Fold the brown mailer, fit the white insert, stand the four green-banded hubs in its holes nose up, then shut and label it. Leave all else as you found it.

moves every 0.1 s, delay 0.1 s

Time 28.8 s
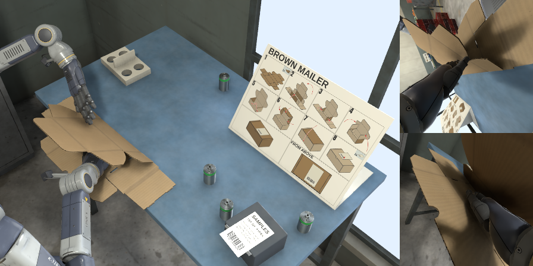C548 R421775460504595531511469594028t556604574i527642599m507652603r484643599l460623585e434744343 L421741507577563511509472596033t562400576i525357597m504347602r482355597l460377585e318726510

Ri498497503m494487512r499497504 Lt486493496i505494491
R504515497i498498502 L502500501t502501501i504497496
Rm494487512r499497504 L509496507499502499500t506503503
Rr499497503 L517491513497504497500t508503503i503499500
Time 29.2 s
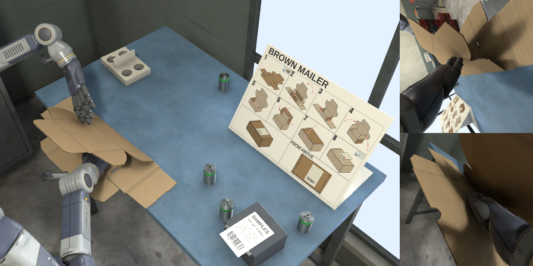C548 R421775460504595531510469595029t556604574i526643598m506653602r483644599l460623585e435744344 L421740506576564509510475596028t549393572i527354591m504347602r482355597l460377585e320724511

Ri499498503m494487512 L526490522492503496500
Rm494487512 L532493529488502495500i500500502
Ri500498502 L530501531486499493500t496499500i499501502
Ri500498502m493487512r499498502 L524509529484496493500t493498500i499501502
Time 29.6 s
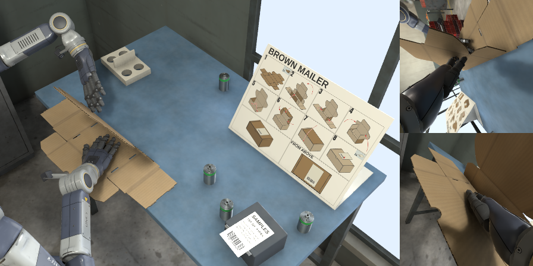C548 R421775460504595531510469595030t556604574i526643598m506653602r483644599l460623585e435744344 L433736516581559497512488598032t557397574i529354592m504347602r482355597l460377585e335719510

Ri500499501 L515515524484494493500t499499500i499501502
Ri500498502r499498501 L509517518485492492500t499500500i499502503
Ri500498502r499498501 L505517515488491494500t504501500i499502503
Rm492487512r499498500 L502514514490491496500
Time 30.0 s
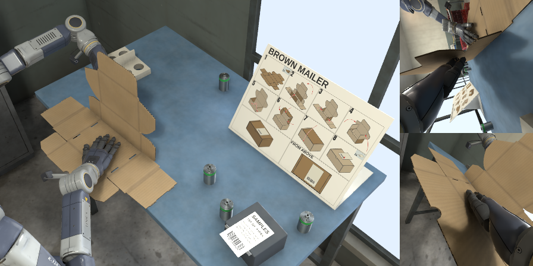C548 R421775460505595531510469595030t556604574i526643597m506653602r483644599l460623585e435744344 L439742525587549492503511599029t553395574i528356595m504347602r482355597l460377585e341721507

L500512513492491496500
Ri501498502r498499499 L497511513494491497500e491510500
Rr499497501 L493508515496492499500i499500500
Ri501497503 L488506517498493499500
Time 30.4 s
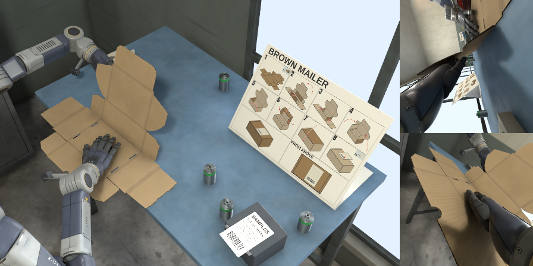C548 R421776460504595530510470595031t556604574i526644596m505654600r482645596l460623585e435744344 L438747531590544498491522597029t556396574i527357597m504347602r482355597l460377585e339725506

Rm492485514r499498501 L483504519499492499500
L478504522500490500500
Ri501496504m492485515r500498502 L470502524500487500500
L463501525500484500500e455522495
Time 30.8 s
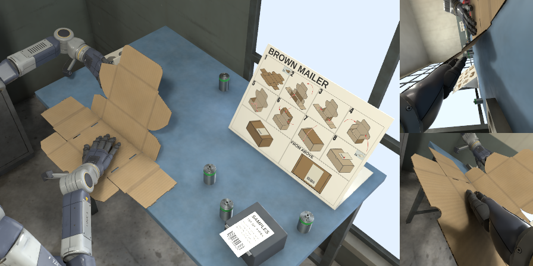C548 R421776460504595530510470595031t556604574i526644596m505655600r481644596l460623585e435744344 L428749542589544513475524594029t556396574i526357597m504347602r482355597l460377585e328731506

Ri501496505m492484515r500499503 L459499522500482500500
R504511497i501497504 L457498518500481500500
R504500497i501496505r500498503 L455497508500481500500
R504488497m493484515r501497505 L454495499500482500500
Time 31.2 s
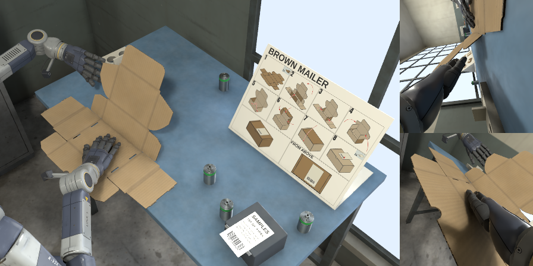C548 R421775460504596529510470595030t556604574i526643597m504654601r482644597l460623585e436744345 L411748551583544535452523584029t556396574i526357597m504347602r482355597l460377585e307743498

R503477495i501497503m494485513r501499502 L461493494500486500500e467520471
R501468492i500502498m497487510r501502499 L471493492500491500500e477512478
R501460488i499503497m502498501r500502497 L485496494500495500500
R502459485i499503497m506509493r500502498 L495499497
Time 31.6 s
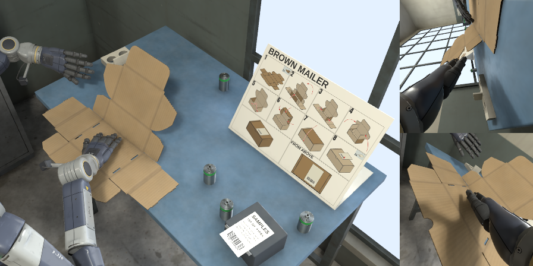C548 R422764457503597523512476596021t556604574i527641599m497637616r483644599l460623585e442737347 L396746550575544550437524574029t556396574i526357597m504347602r482355597l460377585e296750488

R501474490m506511491
R500492496m504510491
Rm502508492
hold
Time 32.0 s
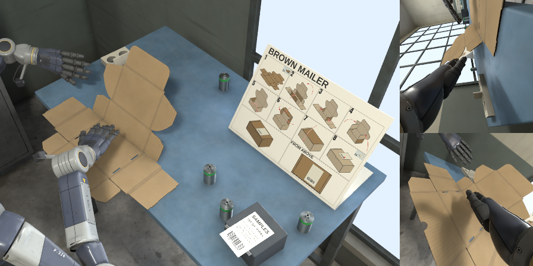C548 R422755454503597523512477597028t556604574i527643597m504650606r482645597l460623585e445734347 L395746549574544550436524573029t556396574i526357597m504347602r482355597l460377585e296750488

hold
hold
R500500499
R501500499e502496499
hold
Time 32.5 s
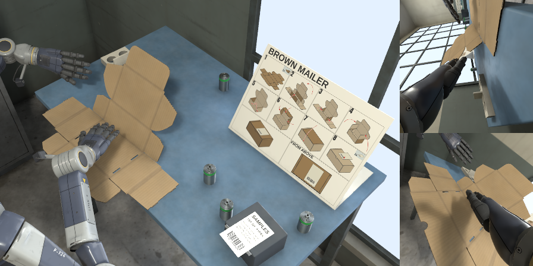C548 R422755454503597522512477597030t556604574i527643597m504654602r482645597l460623585e445733346 L395746549574544550436524573029t556396574i526357597m504347602r482355597l460377585e296750488

hold
hold
Lt503502501i500502502m500500501
Lt518519511i500509510m500506507r500509508l500501502
Lt521547530i499518517m501522517r502545523l501517513
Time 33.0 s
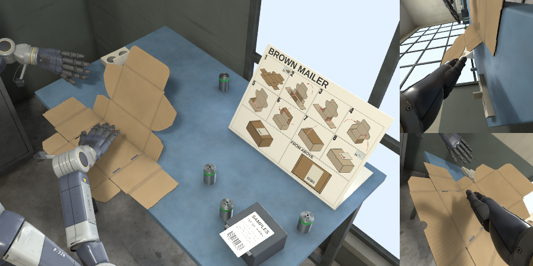C548 R423755454503597522513477597030t556604574i527643597m504654602r482645597l460623585e445733346 L395746549574544550436524573030t558397575i526358598m504346602r482355598l460377585e296750488

Lt500574543i497532523m502533520r505589506l510560515
Lt457589539i498524516m502538514r507590462l517579485
Lt442572521i499514508m501525507r506555451l514559461
Lt460540504i500508504m500513502
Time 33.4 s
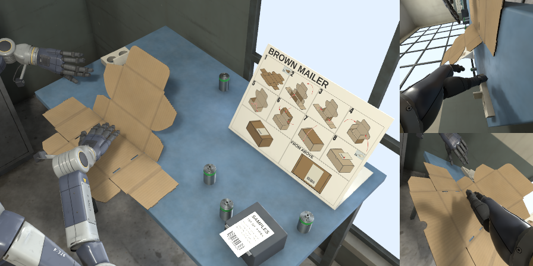C548 R423755454503597522513477597030t556604574i527643597m504654602r482645597l460623585e445733346 L395746549574544550436524573082t549484625i524388621m506387624r489456589l471453589e296750488

Lt483519497l505502485
Lt491507498r500500494l502500494
Rt503498501i500499502m500499501 Ll501500496
Rt519481512i499491510m501493507r500491508l500498502 Lr500499496
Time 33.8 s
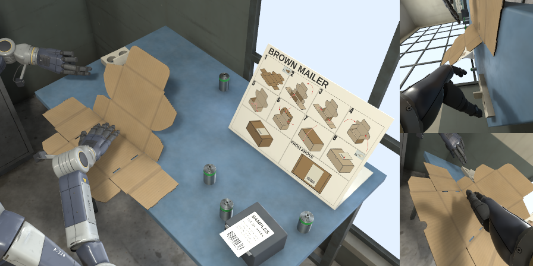C548 R423755454503597522513477597030t556604574i527643597m504654602r482645597l460623585e445733346 L395746549574544550436524573096t518512623i524395625m506393625r490461568l479461561e296750488

Rt521453530i498477520m501480516r502450523l502482514
Rt499425544i498469523m502464520r506408503l511439515
Rt456411539i499478514m501463515r507411463l518421484
Rt442430520i499484508m501476507r505449451l514442462
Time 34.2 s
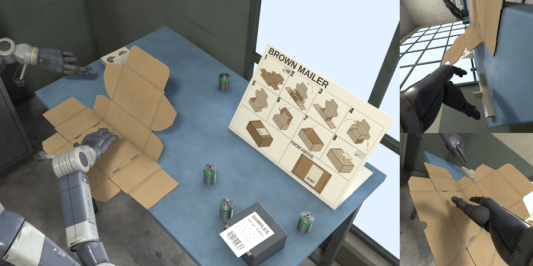C548 R423755454503597522513477597071t561530620i524613621m506618623r488552602l468560599e445733346 L395746549574544550436524573096t515512623i524396625m506393625r490460566l479461559e296750488

Rt460460504m500489502l511479465
Rt484482497l505498486
Rt491493498r500500494l502500494
Rl501500495 B495500500
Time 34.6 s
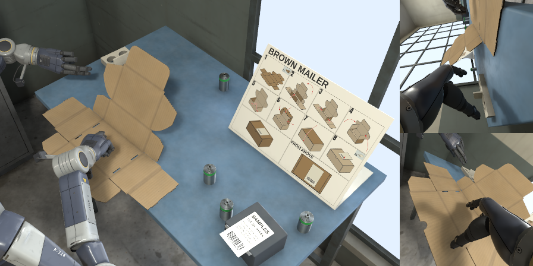C548 R423755454503597522513477597096t521490624i524606624m506607625r490539571l479539564e445733346 L395746549574544550436524573096t515512623i524396625m506393625r490460566l479461559e296750488

B483501500
B469502500
B461502500
B463502501
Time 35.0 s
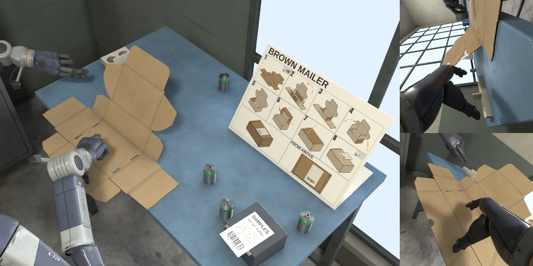C548 R416755448503597522513478597096t515488623i524606624m506607625r490540567l479539559e436733339 L388746544574544550436524573096t515512623i524396625m506394625r490460566l479461559e287750481

B476501501
hold
L506504504
hold
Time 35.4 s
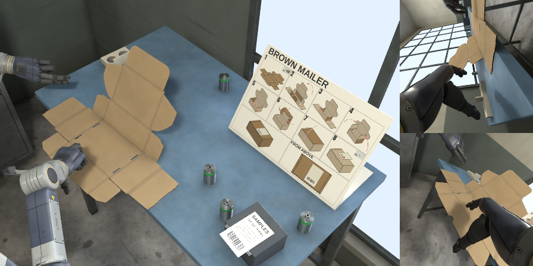C548 R408754442503597523512477597096t515488623i524606624m506607625r490540567l479539559e431733335 L380746538574544551436524573096t515512623i524396625m506394625r490460566l479461559e283749477

hold
hold
hold
hold
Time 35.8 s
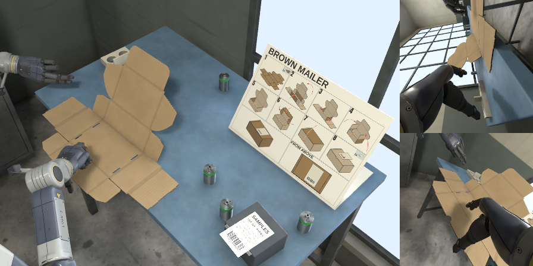C548 R409755443503597523512477597096t515488623i524606624m506607625r490540567l479539559e432733335 L381746538574544551436524573096t515512623i524396625m506394625r490460566l479461559e283750477

hold
R500500499
hold
R498500499501499498500t500507501i500495501m500495500 L502499494499500501500t500492501i500507500m500507500
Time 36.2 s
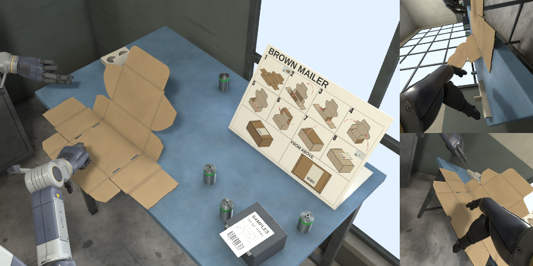C548 R409755443503597522512477597096t515488623i524606624m506607625r490540567l479539559e431733335 L382746539574544550436524573096t515512623i524396625m506394625r490460566l479461559e283750477

R494502499503496493500 L511500483498500504500t500487501i500512500m500512500
R490504497505492487500t500507501i500494501m500495500 L521501469496501508500t500486501i500512500m500512500
R486505495507488481500t500504501i500495500m500495500 L531503455493501512500i500512500m500512500e504495507
R483507495509485477500i500495500m500495500 L538503446491500514500i500512500m500512500e508491514
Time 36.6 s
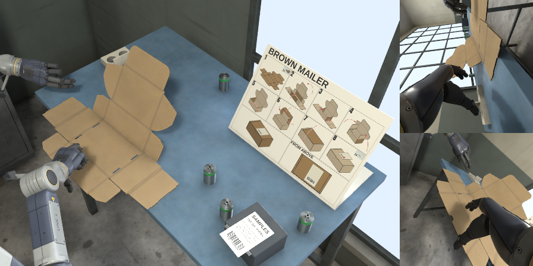C548 R406756443518594530496470595089t515495624i524598626m506600625r490540567l479539559e429735332 L390748526569556547434521572074t515498626i524410625m506408625r490460566l479461559e284749478

R482509495510484476500i500496500m500495500 L540504443491501515500i500506500m500512500e516488519
R482511494510483475500i500496500m500495500 L540506443490501515500t500498498i500505500m500505500e525484523
R482513494510483475500i500496500m500495500 L540506443489501516500t500491499m500504500
R482515496510484475500t500501499i500496500m500495500 L540506444489501518500t500494500i500505500m500504500
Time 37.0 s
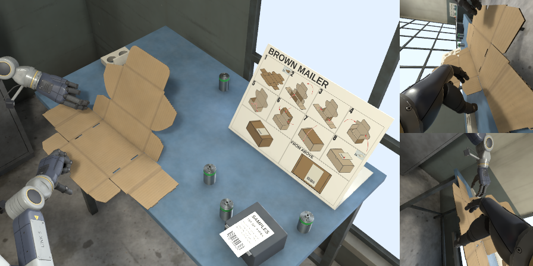C548 R400760441538579548465464586082t515497625i524593626m506595625r490540567l479539559e422738323 L405751504556574538431516571062t515495624i524418625m506418625r490460566l479461559e294742488

R485517498510484475500t500503499i500496500m500495500 L539505446487501521500t500499500i500501500m500501500
R488519499510483475500t500503500i500496500m500495500 L534506452486501522500t500495500i500502500m500502500
R492521502510483475500t500504500i500496500m500495500 L525510466488501519500t501480498i499508499m500508498r500500498l500500498
R496520505509484476500t500505500i500496500m500495500 L514514481492501513500t500499500i500499500m501500500r500500501l501500500e531486501
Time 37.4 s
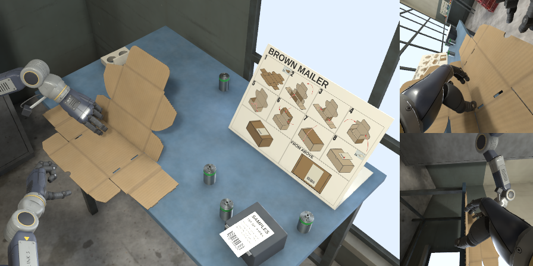C548 R394767442549552570433472568074t515500624i524588626m506588625r490540567l479539559e411743315 L420755482529593521429506570051t515488624i524422625m506421625r490460566l479461559e318731494

R501516507508486478500i500496500m500495500 L505514493496500506500t500503500m500497500r500500501l500500501
R505511509507488482500t500504500i500496500m500495500 L500513498m500495501r500500501
R509505512505492488500t500505500i500495500m500495500 L499512499
R512500512502495494500t500505500i500495500m500495500 L499511500
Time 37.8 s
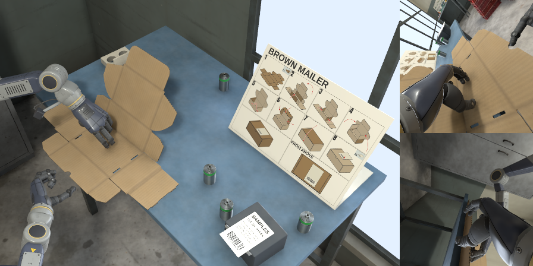C548 R395772446547528584415489551062t515505624i524583626m506582625r490540567l479539559e404748315 L423760478521597516428504569051t515486624i524420625m506420625r490460566l478461560e321731493

R511498510t500505500i500495500m500495500 L499514501
R508496508500500500500t500505500i500495500m500495500 L499516502
R505490505t500505500i500495500m500495500
R503482503t500505500i500495500m500495500 Lt502500501i501498500
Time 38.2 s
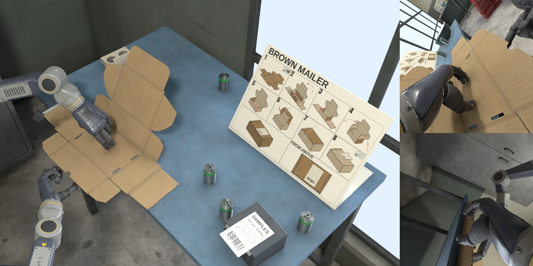C548 R399770450545526585413491549050t515511624i524576626m506576625r490540567l479539559e410746319 L422761478522596517428504569052t514487624i523421625m506420625r490460566l478461560e321731493

R504473504499500501500t500505500i500495500m500495500
R508468507497501502500t500505500i500494500m500495500 Li501498501
R512468512495503503500t500505500i500494500m500494500 Lt503500501
R516471517493504505500t500505500i500494500m500494500
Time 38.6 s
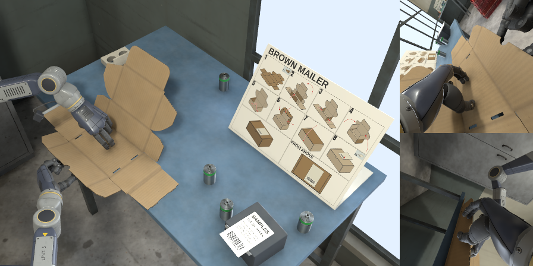C548 R402757453545531583414492550037t515518624i524569626m507572626r490540567l479539559e430730327 L422761478521596517428504569052t514487624i523421625m506420625r490460566l478461560e321731493

R518478519490505507500t500505500i500494500m499493499 Lt504500501i502498501
R519485521488505508500t499505500i500494500m499493499
R520490522487505508500t497505500i500494500m499493499
R521495523487505509500t497505500i500494500m500495500 Lt504500501i502497500
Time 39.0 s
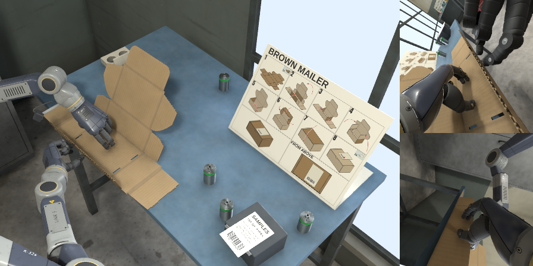C548 R408751459546548575418491556026t519522625i524562626m506565625r490540567l479539559e445701345 L423760478522596517428504569052t514487624i524421626m506420625r490460566l478461560e321731493

R522502524487505510500t496505500i500494500m500495500
R522507522488503509500t497506500i500494500m500495500
R518509517491501507500t497506500i500494500m500495500 Lt504500501i501497500
R518511515494501504500t497506500i500495500m500495500
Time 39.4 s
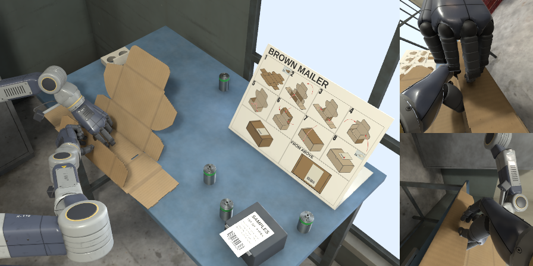C548 R414751466542567562422491562015t518527625i524555626m506559625r490540567l479539559e445681360 L423760479521596517427503568051t516486624i523419625m506420625r490460566l478461560e322730493

R516511513497500502500t497506500m500495500 Lt502501501
Rt496507500i500498499m500495500
Rt496508499m500496499 L496517495t500502501
R510510507502499499500t495509499m500497500 Li504499500
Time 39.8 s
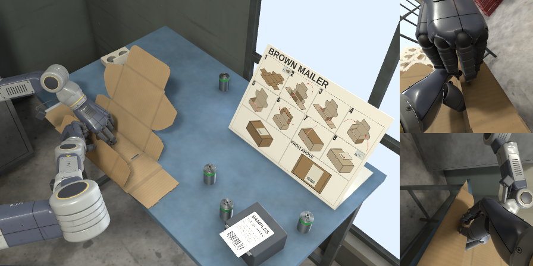C548 R415751467540570558423492563007t520529625i524550625m506552626r490540567l479539559e444677362 L423760479518597517425502567051t517485625i522418625m506420625r490460566l478461560e323730493

R505508503505499497500t495510499 Li504500500
R498505497508498495500 Lt499503501i505500500
R490501489511496493500t496510499
R485497483511496496500t498508499
